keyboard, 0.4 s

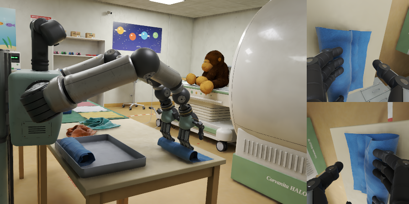R 208 349 1198, 35 91 23, -77 42 -48, 59, tips 0 -39 145, 23 38 147, 0 38 147, -23 38 146. L 132 352 1319, 35 91 22, 77 -41 49, 58, tips 0 40 145, 23 -38 146, 0 -37 147, -23 -37 146. Base. Camera 1233, 1 15 99, 100 -5 0

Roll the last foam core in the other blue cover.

R> a17 r2 s11 L> a18 r2 s12 z2
